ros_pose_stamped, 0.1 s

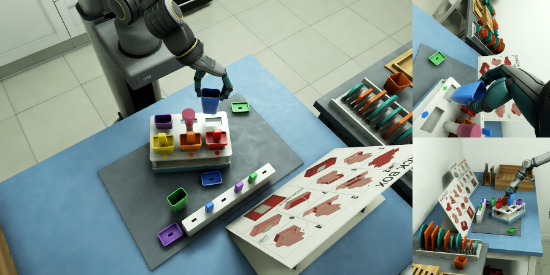R 451 19 209, 21 -17 -96, 62 79 0, 42, tips 13 10 105, 18 65 105, 4 65 105. Base. Camera 817 -258 785, -40 29 -87, 56 83 2
pose: {position: {x: 0.4510, y: 0.0187, z: 0.2087}, orientation: {x: 0.322, y: 0.937, z: -0.045, w: 0.127}}
gripper: {position: 0.0422}
thumb: {thumb_x: 0.0132, thumb_y: 0.0101, thumb_z: 0.1047}
index: {index_x: 0.0179, index_y: 0.0648, index_z: 0.1052}
middle: {middle_x: 0.0038, middle_y: 0.0651, middle_z: 0.1054}
base: {forward: 0.0000, left: 0.0000, turn_left: 0.000}

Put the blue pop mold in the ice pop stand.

pose: {position: {x: 0.4297, y: -0.0291, z: 0.1968}, orientation: {x: 0.267, y: 0.955, z: -0.037, w: 0.125}}
gripper: {position: 0.0275}
thumb: {thumb_x: 0.0139, thumb_y: 0.0238, thumb_z: 0.1034}
index: {index_x: 0.0176, index_y: 0.0570, index_z: 0.1042}
middle: {middle_x: 0.0040, middle_y: 0.0597, middle_z: 0.1042}
base: {forward: -0.0001, left: 0.0000, turn_left: 0.000}
